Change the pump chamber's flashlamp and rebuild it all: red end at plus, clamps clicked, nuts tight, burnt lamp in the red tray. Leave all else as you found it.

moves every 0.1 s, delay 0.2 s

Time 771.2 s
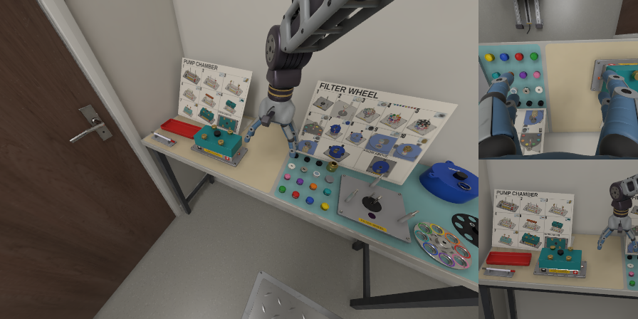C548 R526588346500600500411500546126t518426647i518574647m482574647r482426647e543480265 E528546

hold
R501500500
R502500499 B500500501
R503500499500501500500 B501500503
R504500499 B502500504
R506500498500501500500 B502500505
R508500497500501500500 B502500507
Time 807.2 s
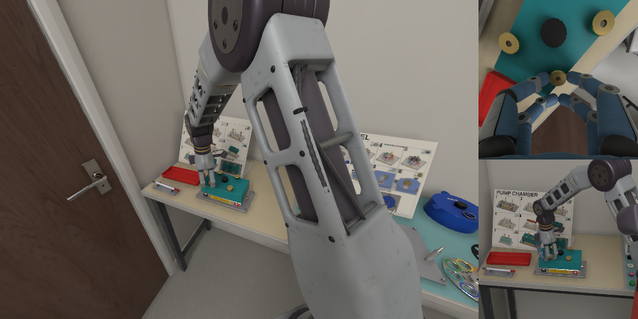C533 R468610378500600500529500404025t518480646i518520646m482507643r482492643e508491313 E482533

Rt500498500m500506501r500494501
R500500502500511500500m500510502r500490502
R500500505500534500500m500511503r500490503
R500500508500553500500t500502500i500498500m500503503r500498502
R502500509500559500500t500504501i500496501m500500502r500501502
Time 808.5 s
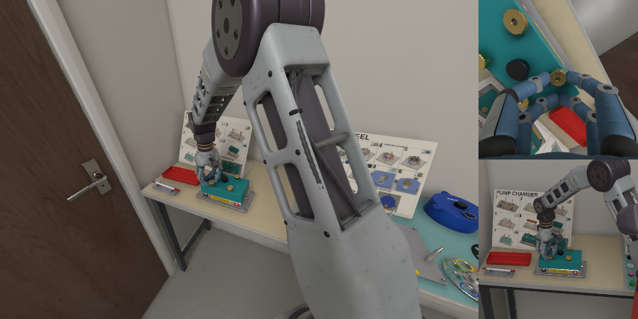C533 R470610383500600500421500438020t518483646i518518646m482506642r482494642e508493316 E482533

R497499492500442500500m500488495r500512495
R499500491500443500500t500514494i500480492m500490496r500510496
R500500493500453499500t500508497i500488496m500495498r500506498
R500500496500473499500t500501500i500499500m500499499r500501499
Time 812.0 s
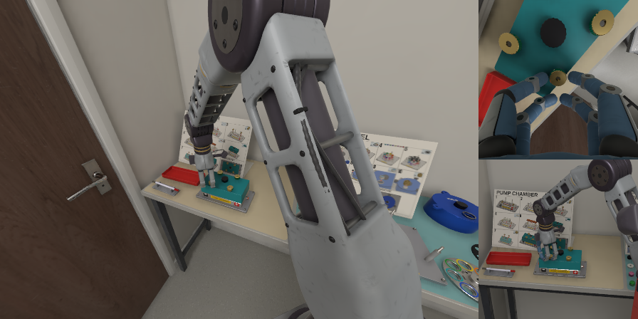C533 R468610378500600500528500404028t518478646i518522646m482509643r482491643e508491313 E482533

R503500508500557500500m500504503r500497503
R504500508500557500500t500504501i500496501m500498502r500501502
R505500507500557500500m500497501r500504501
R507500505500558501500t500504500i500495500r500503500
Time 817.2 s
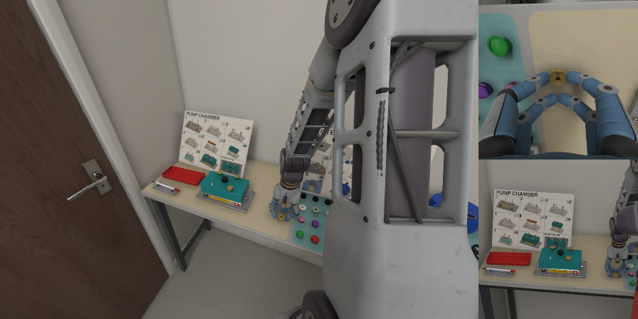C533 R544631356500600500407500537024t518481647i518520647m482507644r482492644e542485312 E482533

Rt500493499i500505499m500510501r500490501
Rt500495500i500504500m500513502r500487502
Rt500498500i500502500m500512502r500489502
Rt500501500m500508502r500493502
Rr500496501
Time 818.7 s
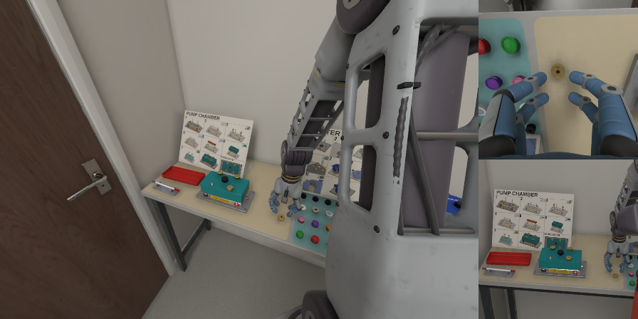C533 R544622356500600500407500538032t518476646i518524647m482524646r482477646e542480303 E482533

R484471510500527500500
R479480514500536500500
R474491517500544500500
R471497519500550501500
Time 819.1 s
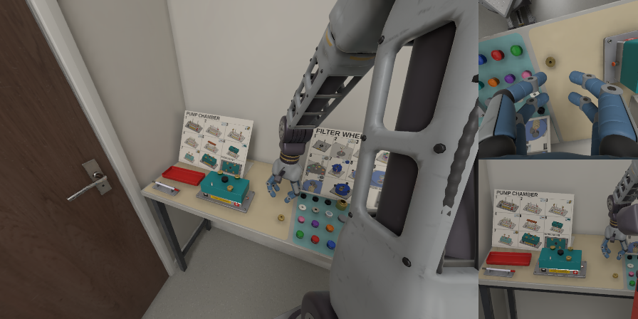C533 R539605359500600500420500560032t518476646i518524647m482524646r482477646e540476291 E482533

R469500520500553501500
R469500520500554501500
R469501520500554501500
R470500520500554500500
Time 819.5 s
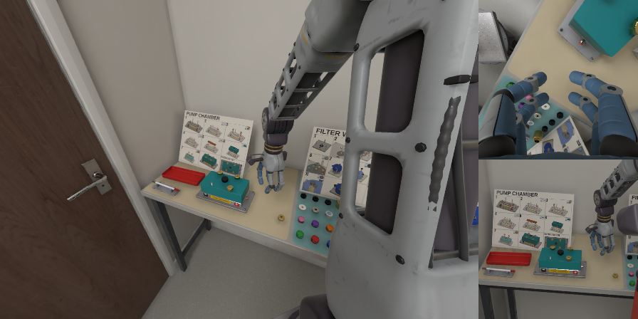C533 R527602367500600500479500598032t518476646i518524647m482524646r482477646e536477296 E482533

R469500520500554500500
R469500520501554501500
R471500519501551501500
R474501517500546500500
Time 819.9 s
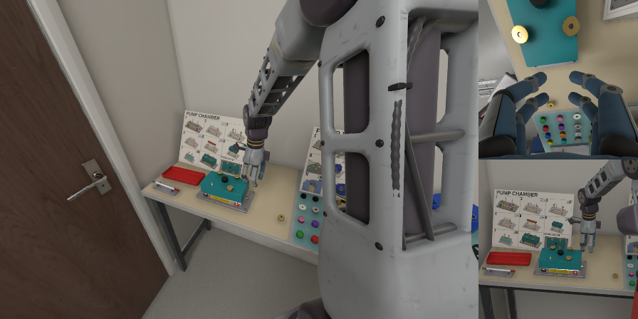C533 R514603375500600499556500583032t518476646i518524647m482524646r482477646e530481304 E482533

R479503513500537500500
R484506509501528500500
R492512505501516501500
R496517503500507501500t500501500i500498500m500499500r500501500
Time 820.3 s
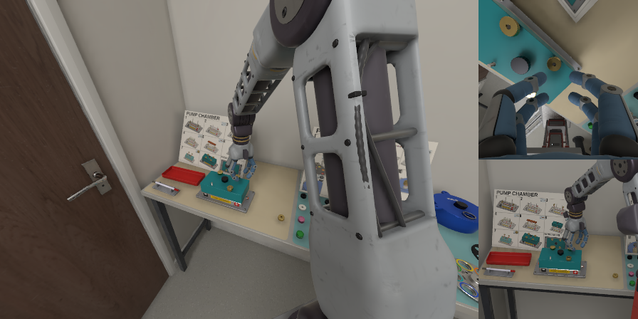C533 R502603383500600499596500529032t518476646i518524647m482524646r482477646e525485310 E482533

R499515501t500504500i500495500m500495500r500504500
R500512500t500508500i500495500
R500507500t500504500i500495500m500495500r500504500
Rt500499500i500495500m500495500r500504500
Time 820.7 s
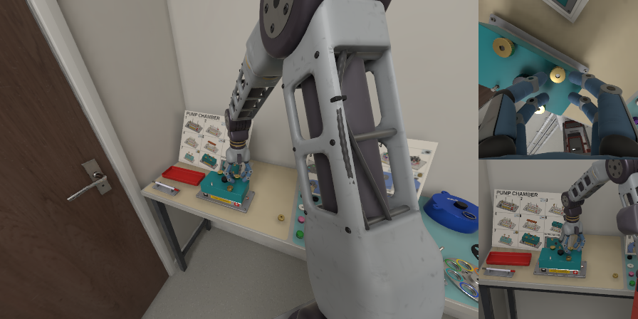C533 R500609384500600500599500514029t518477646i518523647m482523646r482478646e523487314 E482533

Ri500499500m500495500r500504500
Rr500504500
R500500500t500507498i500489496m500492497r500508497
Rt500520492i500471486m500476487r500524488
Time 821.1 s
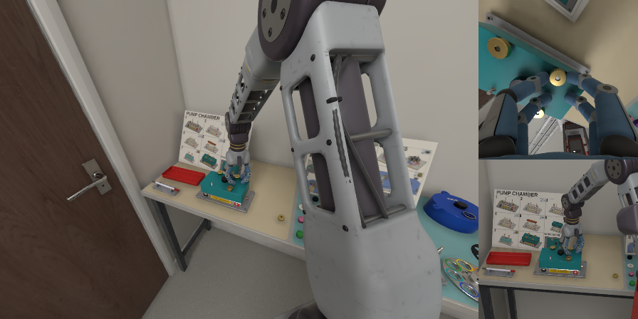C533 R500611384500600500599500514024t518479646i518519647m482516646r482483646e523488315 E482533

R501500500500496500500t500530485i500458474m500463476r500536477
R503500502500475500500t500531483i500456471m500468477r500532478
R506499504500453500500t500532483i500456471m500470479
R507499506500444499500
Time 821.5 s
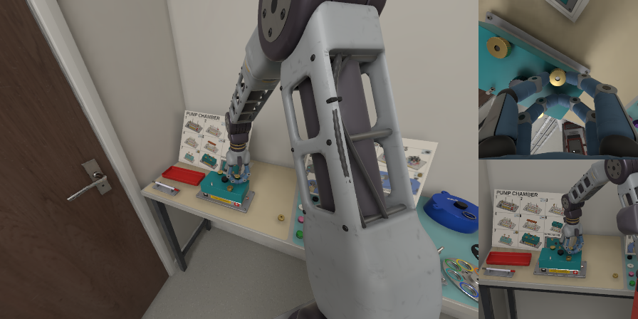C533 R500611384500600500599500516019t518482646i518517646m482504641r482494641e523488315 E482533

R506499507501442500500
R505499508500441500500r500530480
R503499509500441500500
R501499510500441500500
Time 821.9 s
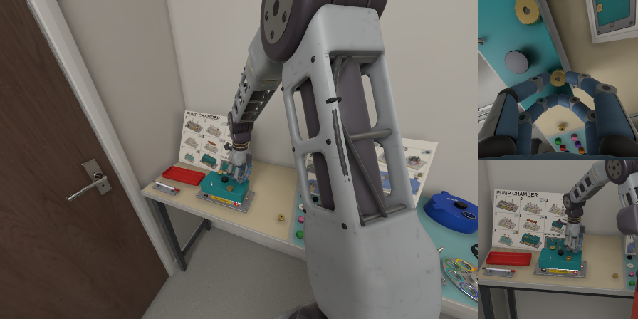C533 R503611386500600500560500580018t518483645i518517646m482504641r482495641e524488316 E482533

R499499510500441500500
R497499509500441500500
R495499508500441500500t500530483i500457472m500471480r500529480
R494499507500441500500
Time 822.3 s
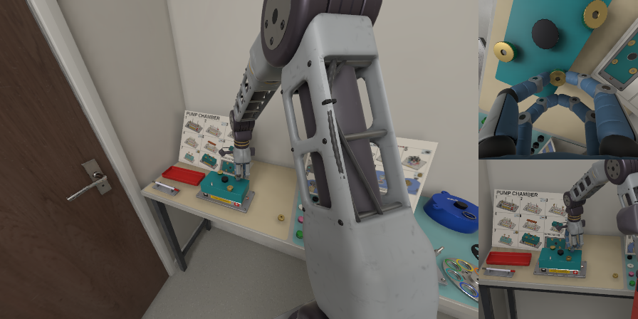C533 R503611390500600499476501597018t518483646i518517646m482504641r482495641e524490318 E482533

R493499505500442500500
R492499503500442500500
R491499501500441500500
R491499499500441500500
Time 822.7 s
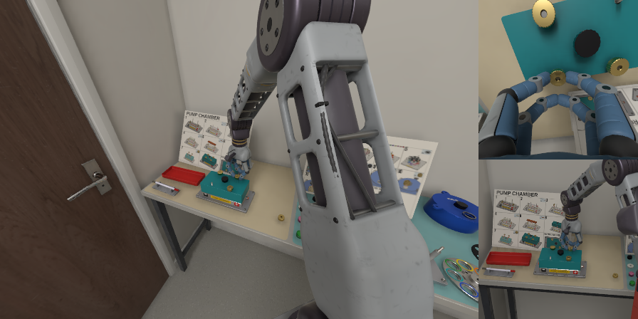C533 R501611393500600500410500543018t519483645i518517646m482504641r482495641e523492320 E482533

R492499498500445500500t500523489i500465481m500477486r500523486
R495499498500464500500t500508497i500487495m500492496r500508496
R498499499500484500500t500499500i500500501m500499500r500500501
Ri500501500m500500499r500499500
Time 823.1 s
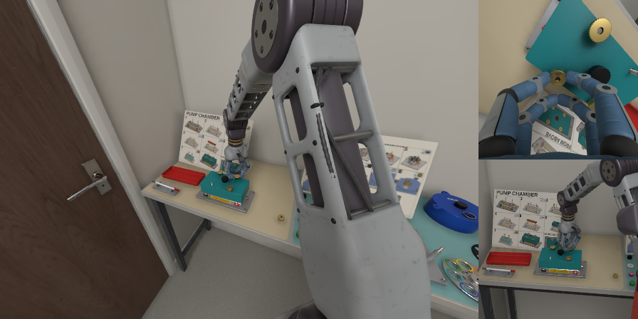C533 R497611393500600500409500460018t519483645i518517646m482504641r482495641e521492320 E482533

Rm500500499
Rt500500499i500500499m500500499r500500499
Rt500497500i500501499m500502500r500498500
Rt500496500i500502499m500502500
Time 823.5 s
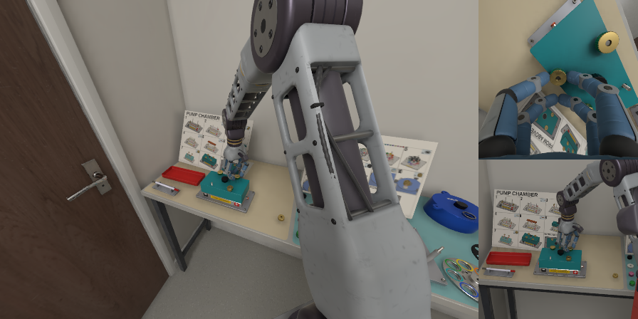C533 R497611393500600500415500447024t519481645i518520647m482507642r482492642e521492320 E482533

R501500500500505500500t500497500m500502500r500498500
R504500501500527500500t500501500
R507500502500548500500t500501500m500509502r500492502
R508500501500557500500i500502501m500509503
R509500499500559500500m500509503r500492503
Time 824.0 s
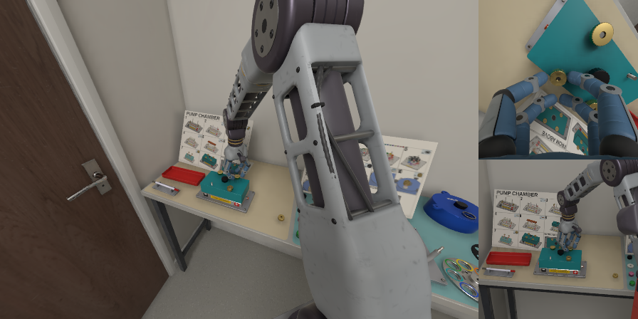C533 R498611393500600500404500472027t519478646i518521646m482509642r482490642e521492320 E482533

R509500497500559501500t500499501m500507502r500494502
R508500496500559501500m500505502r500495502
R506499495500559500500m500504501r500496501
R505500493500559500500
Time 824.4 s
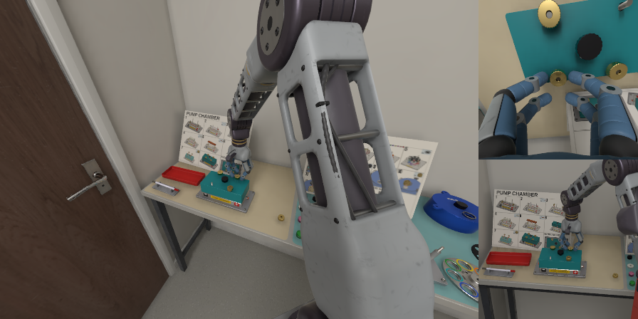C533 R502611392500600500417500556029t519478646i518523647m482519645r482481645e523491320 E482533

R503500491500559500500
R501500491500559500500
R499500491500559500500
R498500492500559500500t500502500i500498500m500499500r500501500
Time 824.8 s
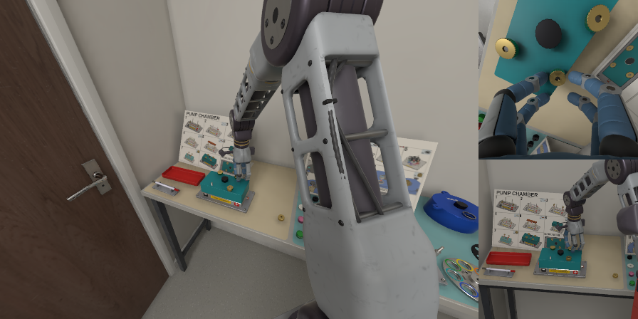C533 R503611389500600500491500600030t519478647i518523647m482522646r482478646e524490318 E482533

R496500492500559500500t500505500i500495500m500496500r500504500
R494500493500559501500
R493500495500559501500t500504500i500495500r500504500
R493500497500554500500t499500500i500499500m500496501r500504501
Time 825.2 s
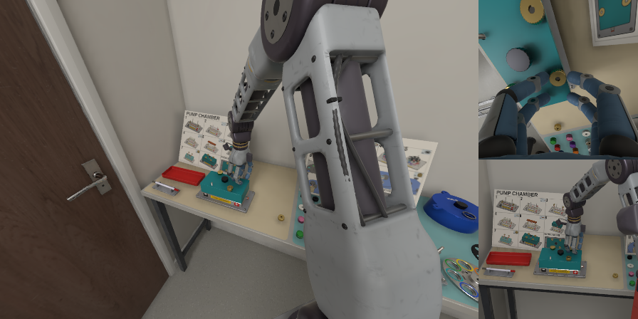C533 R502611386500600500572500570024t519481647i518520647m482520646r482480646e524488316 E482533

R495500498500532500500t500507498i500491497m500492498r500508498
R499499500500504500500t500514494i500482492m500484493r500516493
R504499502500474500500t500518492i500475489m500479490r500521490
R507500503500452500500i500477490m500486493r500514493
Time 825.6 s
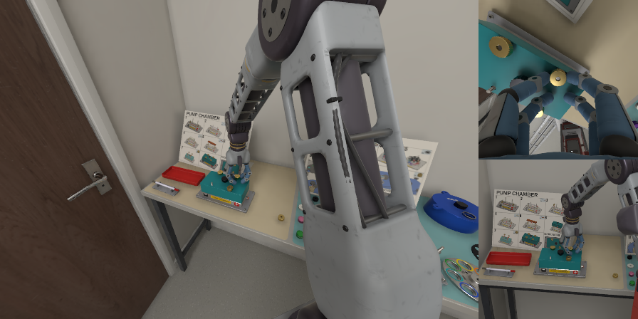C533 R500611385500600500599500517021t518482647i518519647m482514645r482487646e523488315 E482533

R508499505500443500500t500518493i500476490m500490496r500510496
R507499506500442500500t500517493m500491496r500509496
R505499508500442500500i500477490
R503499509501441500500t500516494i500478491m500493497r500508496
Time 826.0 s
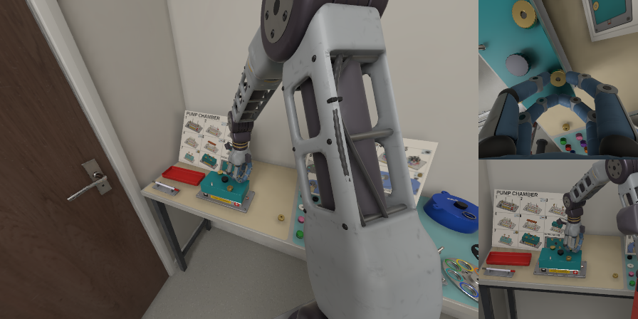C533 R502611386500600500565500576019t519483646i518518646m482506642r482494642e524488315 E482533

R501499509501441500500t500515494i500480492m500494497r500506497
R499499509500442499500t500514495i500481493m500495498r500505498
R497499509500442499500i500482493m500496498r500504498
R496499508500442500500t500513495i500483494m500497499r500503499
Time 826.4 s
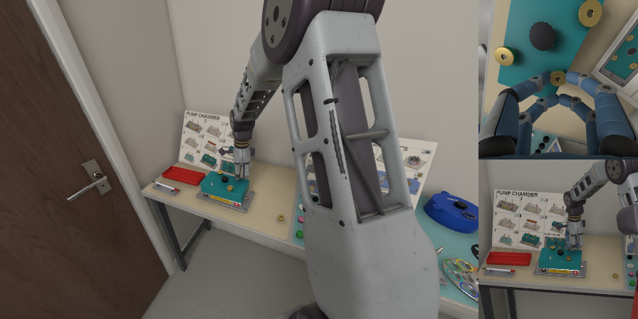C533 R503611389500600500493500600019t519483647i518518646m482506642r482494642e524489317 E482533

R494500506500442500500t500512495i500485494m500498499r500502499
R493500505500442500500t499511496i500486495m500499500
R492499504500441500500r500501500
R491499502500441500500i500486495m500499500
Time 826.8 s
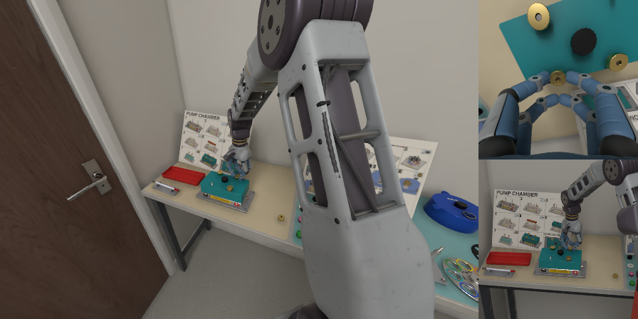C533 R501610393500600500414500550020t519482647i518518647m482507642r482494642e523491320 E482533

R491500500500442500500
R492500498500447500500t500507498i500490497m500499500r500501500
R495500498500466500500t500502500i500497500m500499500
R498500499500486500500t500499500i500501500m500500499r500500499
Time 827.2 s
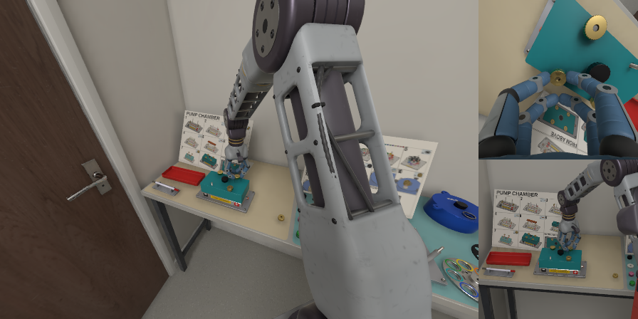C533 R498610393500600500406500467020t518482647i518518647m482507643r482493643e521492320 E482533

R499500500500496500500m500501500r500499500
R500500500t500499500
Ri500501499m500502500r500498500
Rt500497499i500503499m500504500r500496500
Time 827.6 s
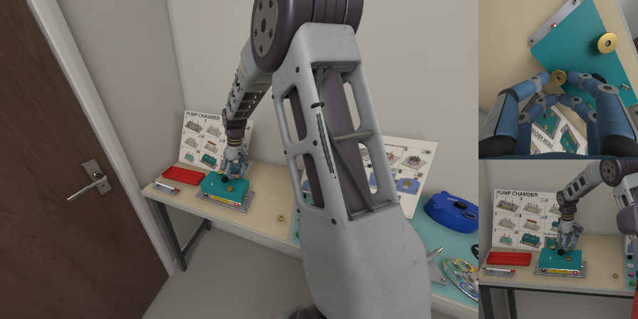C533 R496610393500600500415500447024t519481647i518520647m482508643r482492643e521492320 E482533

Rt500496500i500505500m500509502r500490502
R502500501500514500500t500497500i500503500m500511503r500489503
R505500502500537500500t500499500i500501500m500509503r500490503
R508500502500553500500m500506502
R509500500500558500500i500499500m500504501r500496501
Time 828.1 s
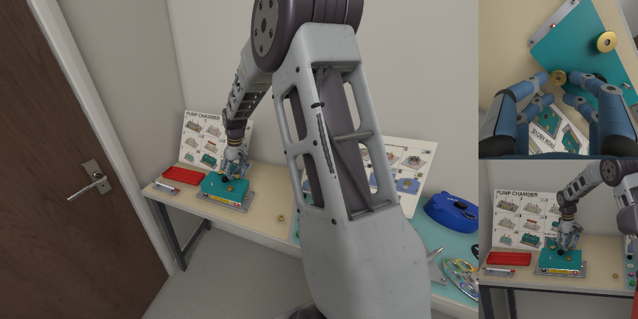C533 R497610393500600500411500454031t519477647i518524647m482516644r482484645e521492320 E482533

R509500498500559500500
R508500497500559500500
R507500495500559501500
R506500494500559501500
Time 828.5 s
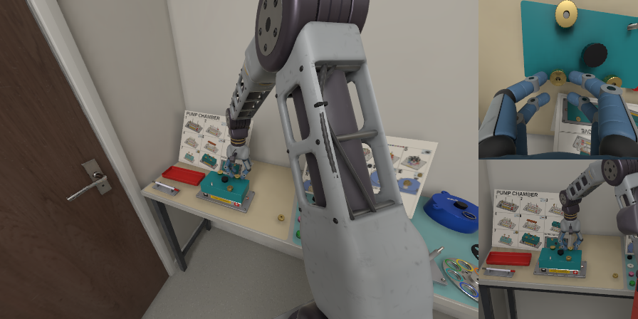C533 R501610393500600500406500534030t519477647i518523646m482522646r482478646e522491320 E482533

R504500492500559500500
R502500491500559500500
R501500491500559500500
R499500491500559500500
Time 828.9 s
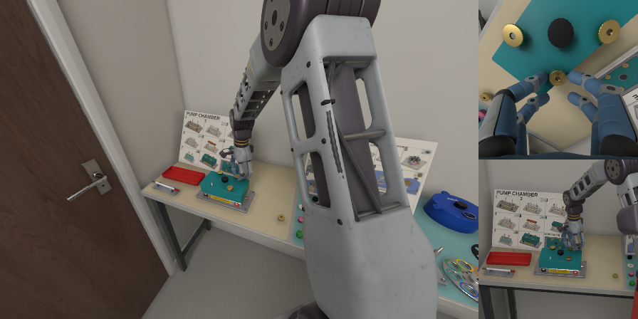C533 R503610391500600500457500590030t519477647i518523646m482522646r482478646e524490318 E482533

R496500492500559500500t500504500i500497500m500497500r500503500
R495500493500559500500t500505500i500496500m500496500r500505500
R494501494500560500500t500505500i500496500m500496500
R492500496500560500500t500504500i500496500m500496500r500504500
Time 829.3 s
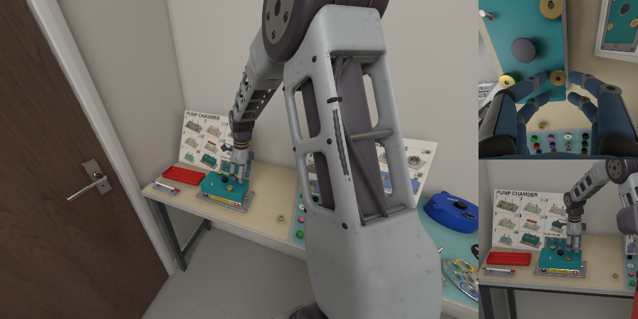C533 R503610387500600500553500585029t519478647i518522646m482522646r482478647e524488316 E482533

R494500498500545500500t500504498i500495498m500495498r500505498
R497500499500521500500t500511496i500486495m500487495r500513495
R501500500500491500500t500517493i500477490m500480491r500520491
R505499502500463500500t500517493i500477490m500482492r500518492
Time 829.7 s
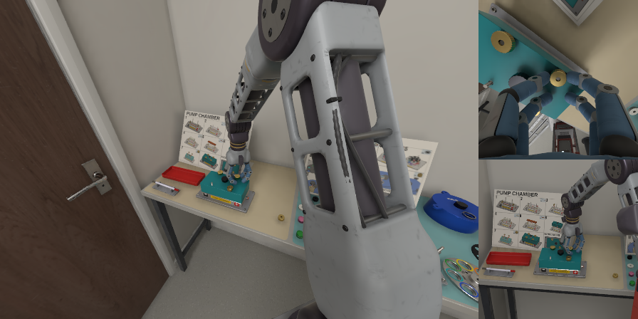C533 R500610385500600500597500526022t519481647i518519647m482518646r482483646e523488315 E482533

R508499504500447500500t500518492i500475489m500487494r500513494
R508499506500443500500t500516494i500479492m500492497r500508497
R506499507500442500500i500478491r500509496
R504499508500441500500t500515494i500480492r500508497
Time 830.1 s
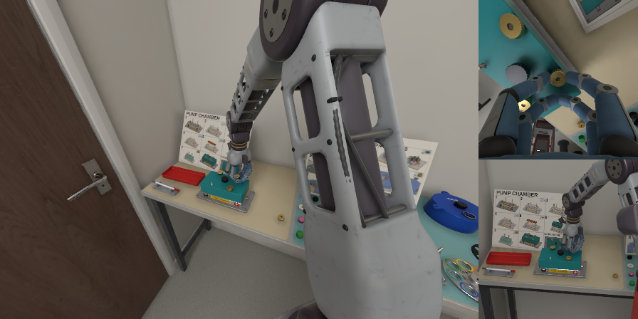C533 R501610385500600500587500550019t519483646i518518646m482506641r482495642e523488315 E482533

R502500509500442500500t500514495i500482493m500494498r500506498
R501500509500442500500t499512496i500485495m500497499r500503499
R499499509500442500500t499511496i500487495m500498499r500502499
R497499508500442500500t499510496i500489496m500500501r500500499
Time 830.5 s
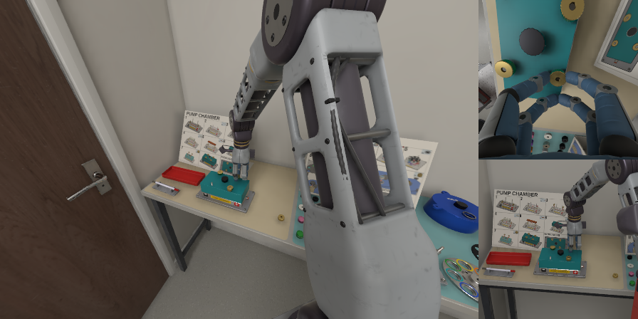C533 R503610389500600500507500600019t519482647i518518646m482506642r482494643e524489317 E482533

R495500507500441500500t500508497i500490497m500502501r500498501
R493500506500441500500i500491497m500503501r500498501
R492500505500442500500r500498501
R492500503501442500500t500507498
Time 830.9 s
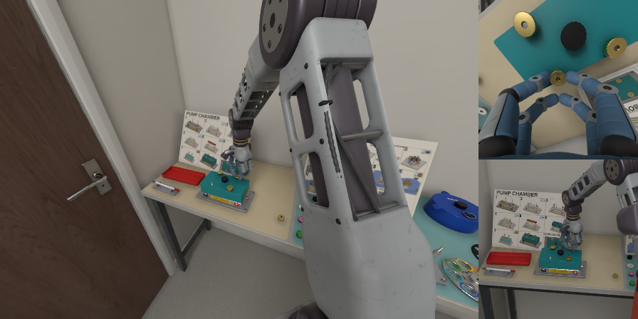C533 R502610392500600500428500569020t519482647i518518646m482508643r482493643e523491319 E482533

R491500501501442500500
R491500499500442500500t499509497i500489496m500498499r500502499
R493500498500453500500t500505499i500494499m500499500r500501500
R496500499500475500500t500500499i500500501m500500501r500500501
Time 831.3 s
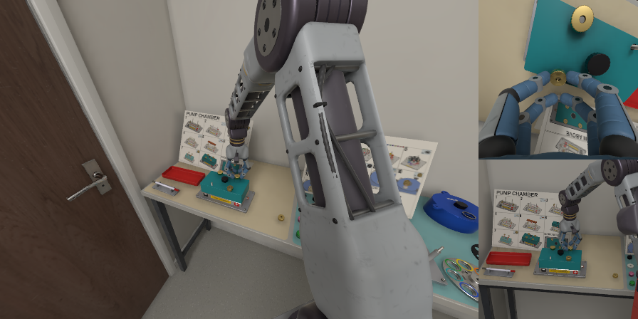C533 R498610393500600500401500489021t519482647i518518646m482510644r482491644e522492320 E482533

R499500500500491500500t500499500i500501500m500502501r500498501
Rm500502500r500498500
R500500500t500499500i500501499m500502500r500498500
Rt500499500m500502500r500498500
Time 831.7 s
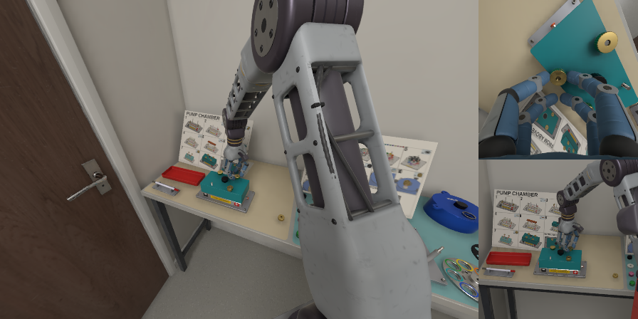C533 R497610393500600500415500448023t519481647i518520647m482509644r482492644e521492320 E482533

Rt500495499i500505499m500506500r500494500
R500500500500502500500t500496499i500504500m500509501r500490501
R503500501500520500500t500498500i500503500m500509502r500490502
R507500502500543500500i500500501r500493502
R509500501500556500500i500499500m500504501r500496501
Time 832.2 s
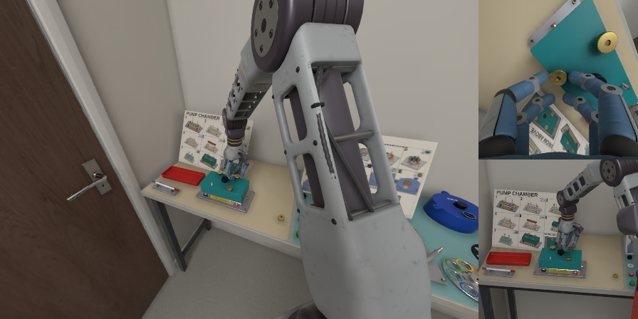C533 R497610393500600500415500448031t519477646i518524646m482516644r482485644e521492320 E482533

R509500499500559500500
R508500498500560500500i500499500r500498501
R508500496500560500500
R507500495500559500500
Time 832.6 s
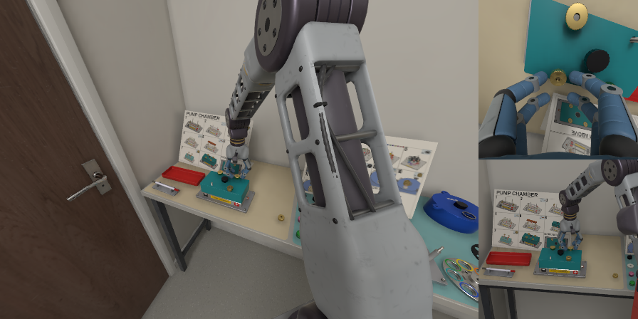C533 R500610393500600500402500520031t519477647i518524646m482522646r482478646e522491320 E482533

R506500493500559500500
R503500492500560501500
R502500491500560501500t500502500i500499500r500502500
R500500491500559500500t500505500i500495500m500497501r500505500
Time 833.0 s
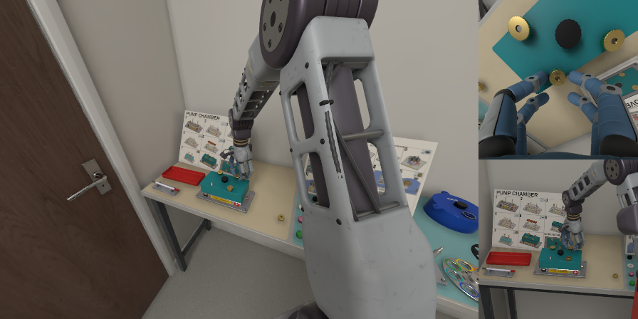C533 R503610392500600500444500583030t519477647i518523647m482522646r482477647e524490318 E482533

R498500491500559500500t500506500m500496501r500506500
R495500492500559500500i500495500m500496500r500505500
R495500493500558500500t500503499i500497499r500503499
R496500496500539500500t500509497i500488496m500489496r500511496
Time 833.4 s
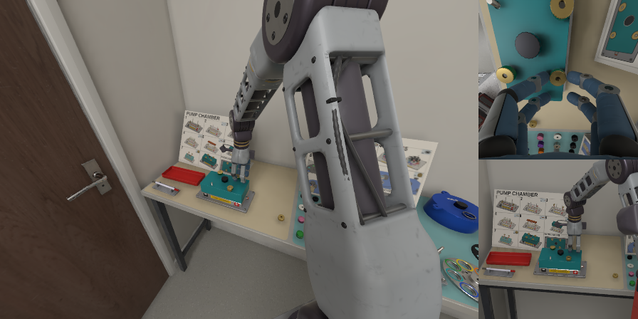C533 R503610387500600500540500591023t519481647i518520647m482521647r482481647e524488316 E482533

R499500499500513500500t500515494i500479491m500481492r500519491
R502500503500482500500t500518492i500476489m500479490r500521490
R505499505500457500500t500516493i500478491m500488495r500512495
R505499508500445500500i500479492m500492497r500508497
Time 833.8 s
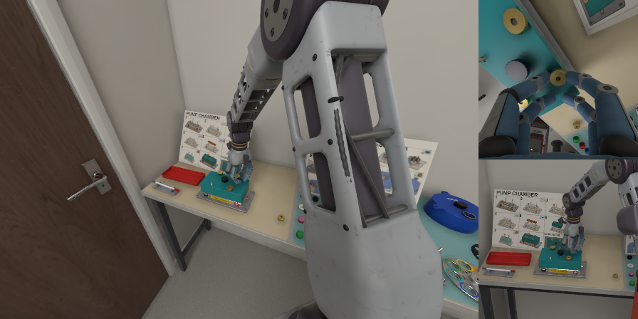C533 R501610385500600500583500556020t519482647i518518646m482510643r482492643e523488315 E482533

R503499509500441500500t500515495i500480493m500493498r500506498
R501499509500441500500t500514495i500482493m500494498r500505498
R500500509500442500500t500512496i500484494m500496499r500503499
R498500509500442500500t500510496i500488496m500499500r500500501
